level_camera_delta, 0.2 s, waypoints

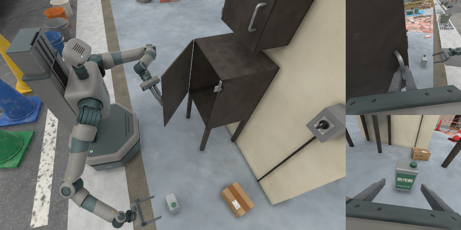R -110 1343 213, 77 54 34, 40 0 -91, 126. L -71 899 782, 54 57 -62, -76 0 -65, 12. Camera 1522, 0 80 60, 100 -1 0

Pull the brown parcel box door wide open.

R503509491498500504500 L447500544500521500488
